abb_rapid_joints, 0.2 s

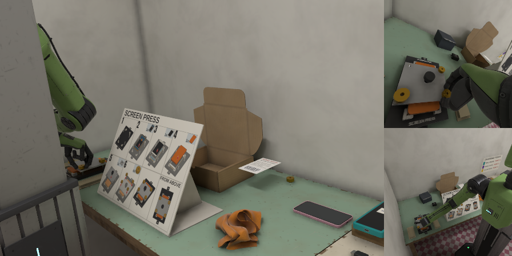R joints -2 31 86 -111 130, 296 -463 51, -3 -5 -100, -72 -70 6, 24, tips 17 28 124, 24 67 125, 6 68 125, -10 43 56. Torso joints 805. Base. Camera -927 370 528, 61 -75 -26, -79 -60 -10
MoveAbsJ [-2.3,30.6,85.6,-110.6,129.8], vmax, fine, tool0;
g_MoveTo 24.2;
Set_thumb [17.2,28.2,123.8];
Set_index [23.6,66.6,125.0];
Set_middle [6.4,68.2,125.1];
Set_ring [-10.0,42.8,55.7];
Set_torso [804.9];
Set_base [0.0,0.0,0.0];

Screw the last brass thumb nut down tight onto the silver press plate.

MoveAbsJ [-2.5,30.8,86.1,-110.8,129.6], vmax, fine, tool0;
g_MoveTo 28.6;
Set_thumb [16.3,25.8,123.8];
Set_index [23.6,67.9,125.0];
Set_middle [6.4,68.6,125.2];
Set_ring [-9.9,41.7,61.5];
Set_base [0.0,-0.1,0.0];
